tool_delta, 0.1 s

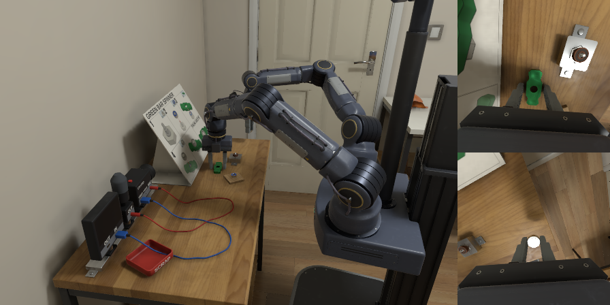R 86 564 1418, -1 100 0, 47 0 88, 25. L -51 616 1167, 0 100 0, 100 0 -8, 42. Base. Camera 631, -1 43 90, 100 1 0

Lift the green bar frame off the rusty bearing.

R500500500500500500475 L500500489 B500500500
